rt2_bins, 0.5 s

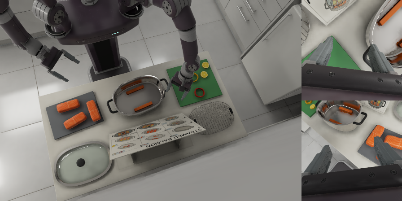R 288 -192 221, 54 59 -60, 71 -70 -5, 94. L 527 274 112, 23 -29 -93, -77 -64 1, 80. Base. Camera 818 -42 1128, -28 16 -95, 35 94 6

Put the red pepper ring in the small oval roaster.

0 128 128 128 128 128 128 0 134 220 100 127 126 195 39 128 128 128
